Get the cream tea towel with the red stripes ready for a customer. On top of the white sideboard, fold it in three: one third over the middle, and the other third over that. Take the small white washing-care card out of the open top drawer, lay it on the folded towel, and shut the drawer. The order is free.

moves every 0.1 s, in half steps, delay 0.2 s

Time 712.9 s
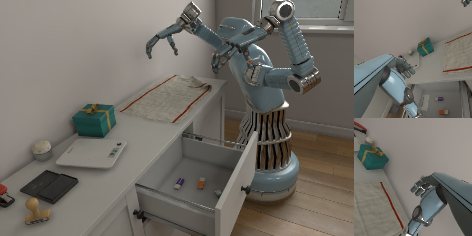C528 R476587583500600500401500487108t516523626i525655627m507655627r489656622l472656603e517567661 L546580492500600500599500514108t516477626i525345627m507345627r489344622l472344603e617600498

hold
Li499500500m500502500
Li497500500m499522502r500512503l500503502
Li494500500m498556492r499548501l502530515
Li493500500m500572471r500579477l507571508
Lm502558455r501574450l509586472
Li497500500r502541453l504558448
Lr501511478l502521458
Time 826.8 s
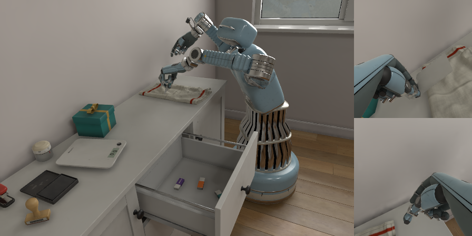C528 R488604644451565442450534580014t517562627i516616628m507570582r491563571l479561563e536572712 L478624572489599505591512461000t518421626i518405626m507429567r490436558l478437551e576587504

L502526535506514507500
L506530515507506508500
L511530501507502510500
L515528494507500510500
L516522491507500510500
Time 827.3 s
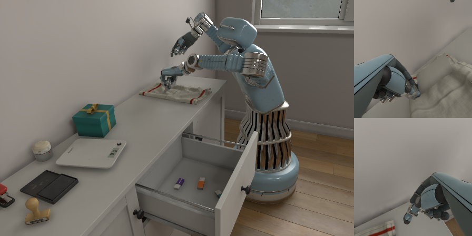C528 R488604644451565442450534580014t517562627i516616628m507570582r491563571l479561563e536572712 L477631583484598510584519449000t518421626i518405626m507429567r490436558l478437551e570585508

L515514494507500510500
L513510496504500507500
L508506498501502504500t500494498i501505499m500502499
L504502499t500498499i500502499m500501500
L502500499499500496500t500501500i500499500m500501500
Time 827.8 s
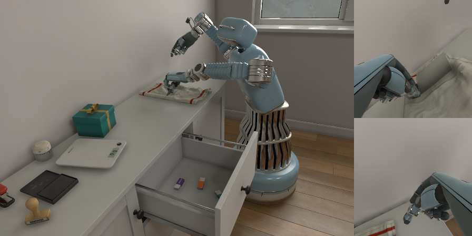C528 R488604644451565442450534580014t517562627i516616628m507570582r491563571l479561563e536572712 L481636582476596515582528450000t518421626i518405626m507429567r490436558l478437551e575590503

L502500499496500493500t500501499i500497500m500501500
L500500500493500492500t499505500i499496500m500500499
L500500500493500492500t499517501i499477500m500502505r500500502l501502504
L502500499495500491500t499528501i498462499m500500506r500501509l501501504
L502500499495500491500t500536501i500453497m500501510r500501506l501501507
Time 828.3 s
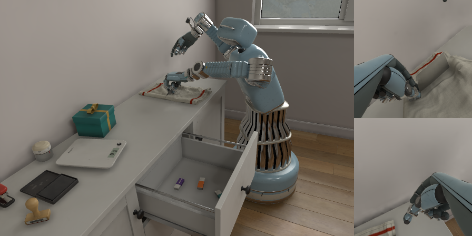C528 R488604644451565442450534580014t517562627i516616628m507570582r491563571l479561563e536572712 L481636581481597512583523449000t518426626i517398627m507429567r490436558l478437551e575589504

L502498499493500490500t500527501i501473499m500500509l501500504
L502498499493500490500t499516501i501491501r500500503
L502498501495500491500t499503500i500502502m500500504l501500502
L502500501496500493500t499502498r500500503
L502500499496500495500i500502500r500500503l501500502
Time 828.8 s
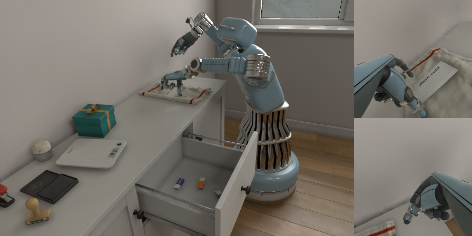C528 R488604644451565442450534580014t517562627i516616628m507570582r491563571l479561563e536572712 L482636581490599507584512448057t517466629i517353627m507431580r490437566l479439559e573587506

Li500501500r500500503l501500502
L500498500r500500503l501500502
hold
Ll501500501
hold
L500492500
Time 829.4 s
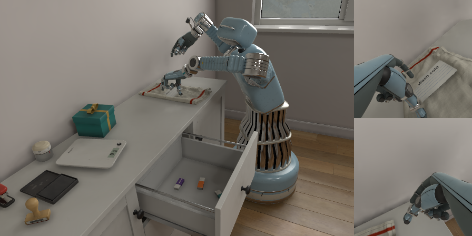C528 R488604644451565442450534580014t517562627i516616628m507570582r491563571l479561563e536572712 L482636581493600505585509447057t516467627i516355627m507431581r491437571l479439562e572586507

L502482499
L503468497
L508458491502498499500
L518456476506496498500
L529460458510494497500
L544470437514490498500
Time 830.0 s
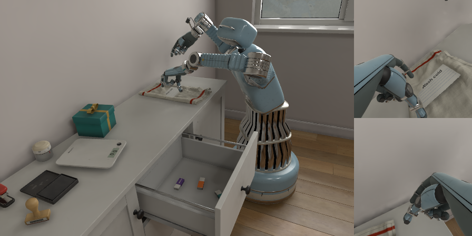C528 R488604644451565442450534580014t517562627i516616628m507570582r491563571l479561563e536572712 L483631580493600505585509448057t516467627i516355627m507431581r491437571l479439563e573585506

L555482419516488497500
L561488411520488496500
L563490410519488494500e589578469
L564492408519488494500
L564492408519488494500
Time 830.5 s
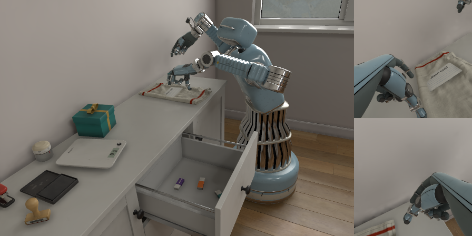C528 R488604644451565442450534580014t517562627i516616628m507570582r491563571l479561563e536572712 L495623562493598519590514458057t516467627i516355627m507431581r491437571l479439563e592600496

L564492408519486494500
L564492408519486494500
L567494409519486494500e565560514
L568500413518486497500e564556518
L572510418519482501500e569564527
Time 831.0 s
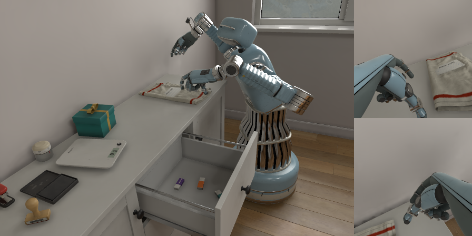C528 R488604644451565442450534580014t517562627i516616628m507570582r491563571l479561563e536572712 L513620539493593536595517472057t516467627i516355627m507431581r491437571l479439563e613622494

L577520423518480503500
L583528429516478506500
L586536432517476507500
L587538434517474509500
L587538436517474509500
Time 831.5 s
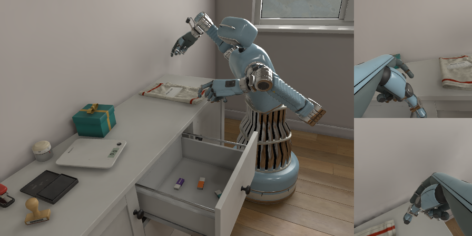C528 R488604644451565442450534580014t517562627i516616628m507570582r491563571l479561563e536572712 L532623518483585550597523493057t516467627i516355627m507431581r491437571l479439563e633641503

L587538436515476508500
L587538434517476507500
L587538434517474509500
L587538436517474509500
L587538436517474507500
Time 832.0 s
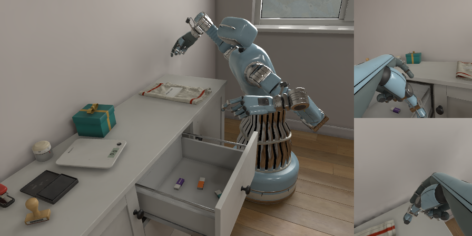C528 R488604644451565442450534580014t517562627i516616628m507570582r491563571l479561563e536572712 L555633501463574557593532520057t516467627i516355627m507431581r491437571l479439563e647659522

L586540437517474507500
L580542439517476507500
L570548440519480507500
L548556444522484504500
L526564448526490503500
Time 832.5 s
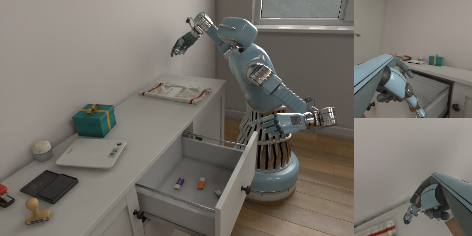C528 R488604644451565442450534580014t517562627i516616628m507570582r491563571l479561563e536572712 L577643484443560556582535546057t516467627i516355627m507431581r491437571l479439563e652667536

L507574452529496500500
L495578456530500497500
L490572461529500498500
L491562469522500498500
L492544479516500497500
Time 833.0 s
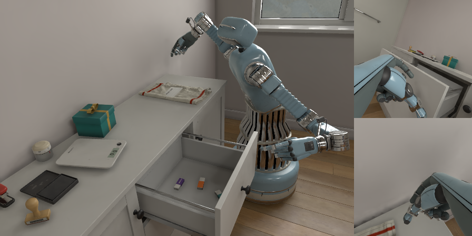C528 R488604644451565442450534580014t517562627i516616628m507570582r491563571l479561563e536572712 L583658472437544563577525559057t516467627i516355627m507431581r491437571l479439563e648669533

L494526487510500499500
L498512494
hold
L500500500499498498500
hold
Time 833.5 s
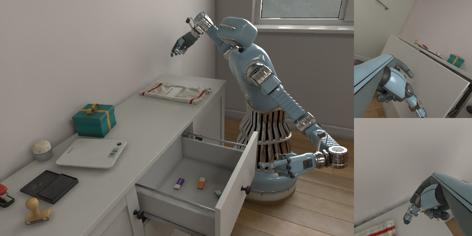C528 R488604644451565442450534580014t517562627i516616628m507570582r491563571l479561563e536572712 L581670466437533571577514562057t516467627i516355627m507431581r491437571l479439563e644670529

hold
hold
Lt500501500i501498500m500499505r500500501
Lt500505500i504495500m499491521r499498512l502501507
Lt500508500i506492500m498455543r497475543l502494533
Lt500509499i507492500m500430540r497433552l497459554
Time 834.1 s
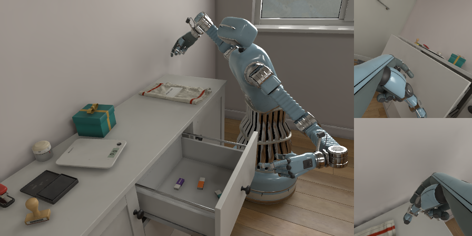C528 R488604644451565442450534580014t517562627i516616628m507570582r491563571l479561563e536572712 L581671466437534570577514562059t516467627i517354627m507430585r491437572l479439563e644670529

Lt500507499m501429520r497417534l489417538
L502498499r501440508l490420509
Lt500503499m501480497l495450486
Lr501487496l502485491
Ll502491493
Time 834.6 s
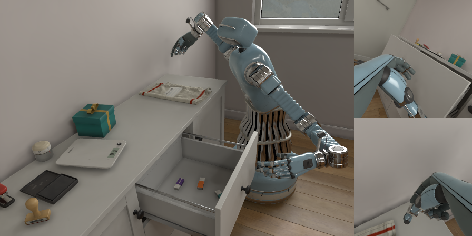C528 R488604644451565442450534580014t517562627i516616628m507570582r491563571l479561563e536572712 L581670465437534570577514562108t516478627i525345627m506349628r488354625l471357613e644670529

hold
Lr500498500
Lt500499500i500501500m500501500r500502500l500501501
L499500502t500495500i500505500m500505500r500505500l500504502
L495500504r500505500
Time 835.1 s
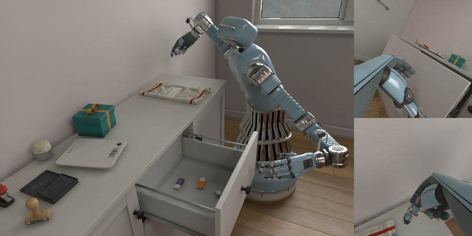C528 R488604644451565442450534580014t517562627i516616628m507570582r491563571l479561563e536572712 L581670465437534570577514562108t516477626i525345627m507345627r488344622l473346605e644670529

L487500506t500495500i500505500m500505500r500505500l500503500
L480498510t500496501i500505500m500505500r500505500
L473498514t500496502i500505500m500505500
L466500519i501500500m500500501
L459500523t500496502i500503501m500502501
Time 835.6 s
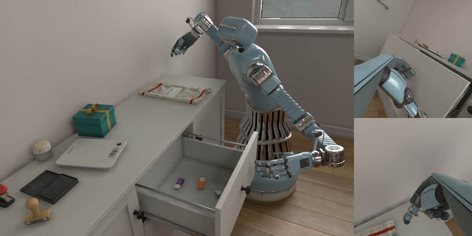C528 R488604644451565442450534580014t517562627i516616628m507570582r491563571l479561563e536572712 L578670467437534570577514562101t516470627i525353627m507352627r489353622l473351606e644671530

L452500527t500500501i500501500m500501500e499516517
L438500535t500499498
L425500543t500500497
L419500545
L421502544i501498501
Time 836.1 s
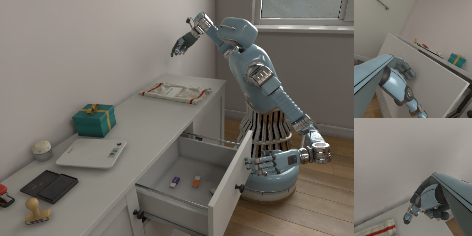C528 R488604644451565442450534580014t517562627i516616628m507570582r491563571l479561563e535572711 L567670472435534568575514564097t516469628i524356627m507354627r489353622l473351606e644675535

L427502543t500499500i502497501
L433500541
L433500541i501497500
L431500541i501496500
L429500542
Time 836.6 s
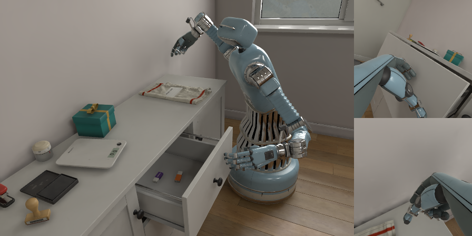C528 R488604644451565442450534580014t517562627i516616628m507570582r491563571l479561563e536572712 L549670482436534569576514564095t516467626i525356628m507354627r489353622l473351606e639680538

L429500542i502496500
L429500542
L429500542
L430500540i502496500
L432500539
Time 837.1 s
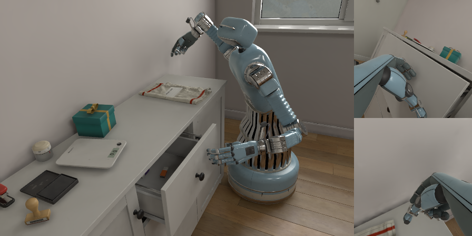C528 R488604644451565442450534580014t517562627i516616628m507570582r491563571l479561563e536572712 L533670490436533569576514564096t516467626i525356628m507354627r489353622l473351606e635684539

L436498538
L439498535i501495499
L447500531
L454500528
L459500525
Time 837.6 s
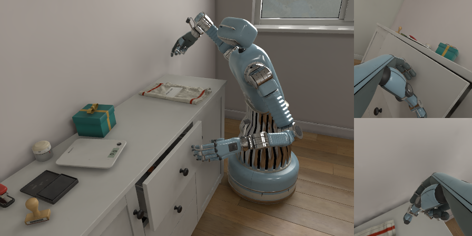C528 R488604644451565442450534580014t517562627i516616628m507570582r491563571l479561563e536572712 L516670499436533569576514564096t516467626i525355628m507354627r489353622l473351606e629687537

L463500522
L470500517
L479500513i502495499
L488498508
hold
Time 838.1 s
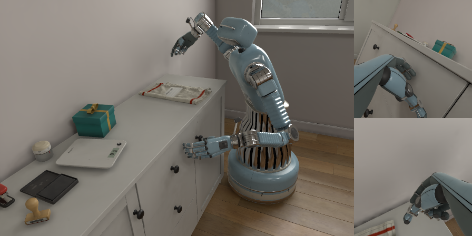C528 R488604645451565442450534580014t517562627i516616628m507570582r491563571l479561563e536572712 L508670504437534570576514563097t516467626i525354627m507354627r489353622l473351606e624688536

Li502497500
L497500503
R501500502 L495500504
hold
L493500506
L490500507i501497499
L486500510
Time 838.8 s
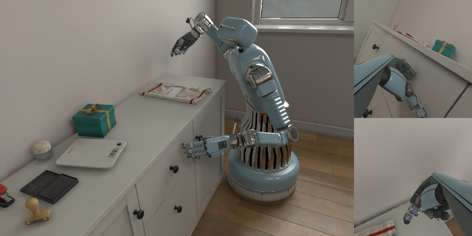C528 R488604644451565442450534580014t517562627i516616628m507570582r491563571l479561563e536572712 L507670504436534569576514563096t516467626i525354628m507354627r489353622l473351606e623688536

R498500501 L483500511
R499500502 L479500515
L501500502500500500500
R499502502 L503500503499504498500i502493500
L497500503499506498500
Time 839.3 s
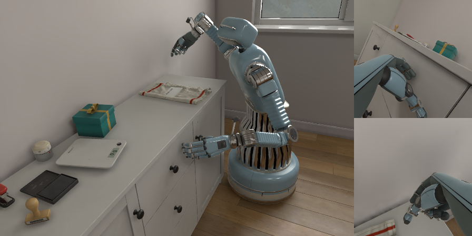C528 R488604644451565442450534580014t517562627i516616628m507570582r491563571l479561563e536572711 L506670504435533568575514565095t516467626i524357627m507354627r489353622l473351606e623689536

L495500506
L497500505
hold
L497500503
L504500501499506498500i502497500
R499500502 L515500495
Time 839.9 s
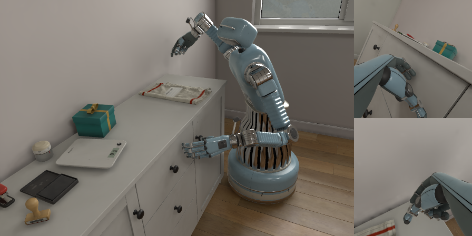C528 R488604644451565442450534580014t517562627i516616628m507570582r491563571l479561563e536572711 L507670504435533569575514564097t516467626i525354627m507354627r489353622l473351606e623688536

L535502485
L557502473i499502500
L567502465i498503500
L567500465i498503500
L553500474
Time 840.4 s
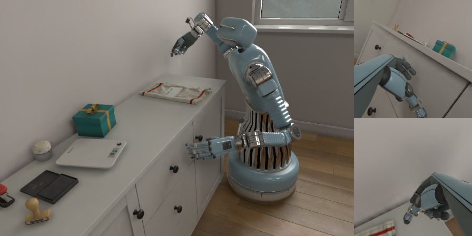C528 R488604645451565442450534580014t517562627i516616628m507570582r491563571l479561563e536572712 L514671502437534570577513563098t516467626i526351627m507354627r489353622l473351606e628686536

L533500484
L515500494
hold
L498500501
hold
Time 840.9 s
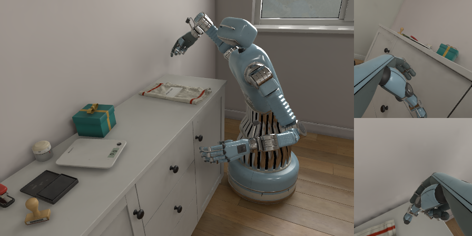C528 R488604644451565442450534580014t517562627i516616628m507570582r491563571l479561563e536572712 L526671495437534570577513563096t516467626i525354627m507354627r489353622l473351606e633684538

hold
hold
hold
hold
hold
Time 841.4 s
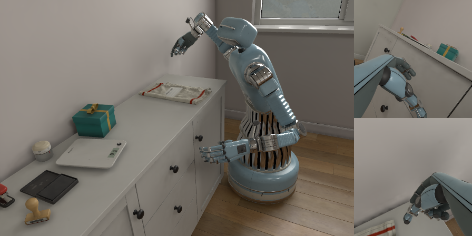C528 R488604644451565442450534580014t517562627i516616628m507570581r491563571l479561563e536572712 L526671495437534570577513562096t516467626i525354627m507354627r489353622l473351606e633684538

hold
hold
hold
hold
hold
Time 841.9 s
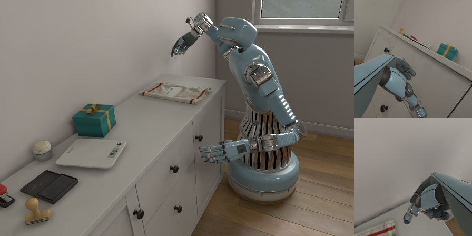C528 R488604644451565442450534580014t517562627i516616628m507570581r491563571l479561563e536572712 L526671495437534570577513562096t516467626i525354627m507354627r489353622l473351606e633684538

done
